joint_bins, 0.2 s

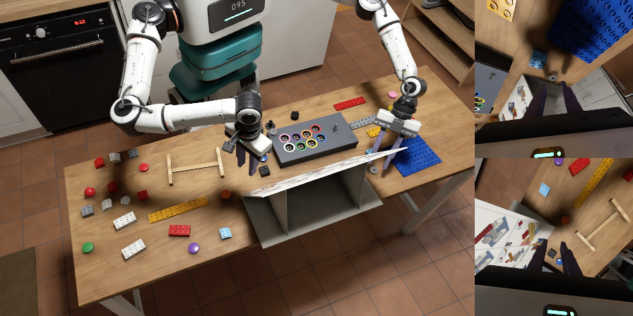R joints 75 41 -70 98 -100 101 133, 479 -202 154, 0 0 -100, -98 -19 0, 34. L joints 86 31 -117 49 -36 46 -68, 664 202 53, 27 -51 -82, 88 47 0, 38. Torso joints 389. Base. Camera 928 -543 1046, -46 31 -83, 57 82 -1

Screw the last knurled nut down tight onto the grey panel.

128 128 128 128 128 128 128 68 121 125 131 121 129 128 123 76 128 128 128 128
